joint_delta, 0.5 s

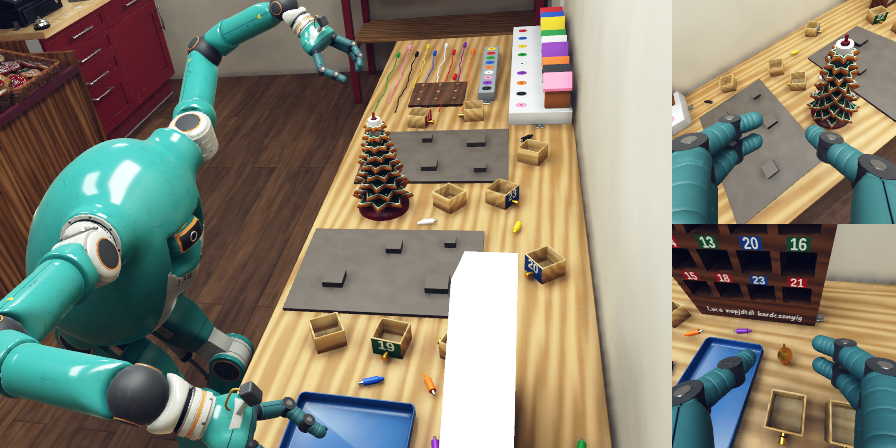R joints 48 108 -17 72 -49 44 -122, 633 -575 164, 80 19 -57, 22 -98 -1, 52, tips 0 -35 146, 12 34 147, -12 35 147. L joints 113 133 -57 111 -52 61 -118, 460 419 282, 71 -31 -63, -56 -80 -23, 39, tips 0 29 146, 12 -27 146, -12 -28 147. Torso joints 349. Base. Camera 885 -1052 866, -28 78 -56, 96 24 -14

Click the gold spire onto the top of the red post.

R509484488519452472545498t500501500i500499500m500498500 L500500500500500500500501t500500500i500500500m500499500 B500500500
